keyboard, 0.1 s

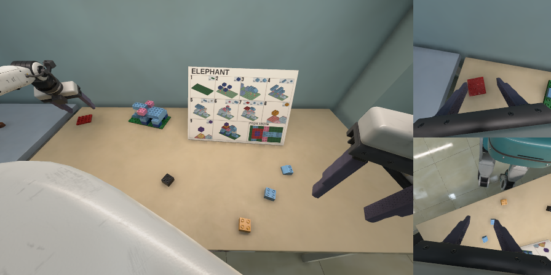R 244 270 102, 0 100 0, -87 0 50, 70. L -601 428 600, -16 87 46, 94 0 34, 86. Base. Head 30 47. Camera 503, 0 73 69, 100 0 0

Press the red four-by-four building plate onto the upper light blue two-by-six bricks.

L> a8 f3 s1 q1
